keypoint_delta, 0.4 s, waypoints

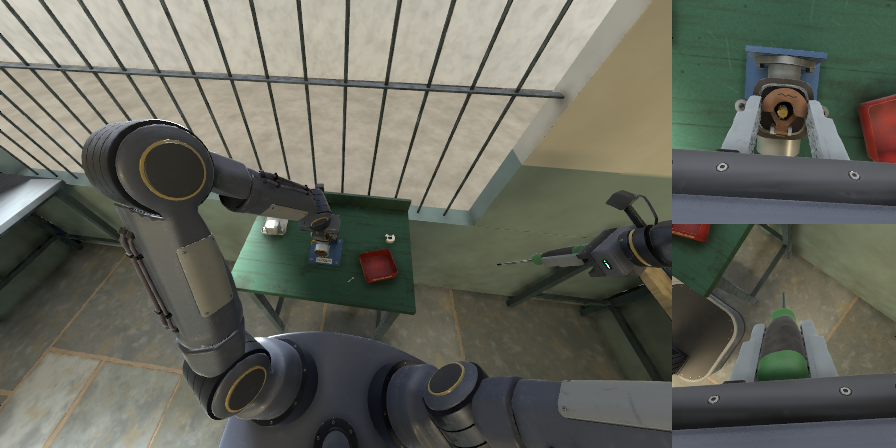R 488 441 249, -22 91 36, 85 0 52, 29. L -41 594 432, 5 93 37, 99 0 -13, 39. Base. Head 9 52. Camera 1534, 0 79 62, 100 0 0

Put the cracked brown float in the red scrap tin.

R500500500508499505491499495 L507458498495499503504499500 B500500500
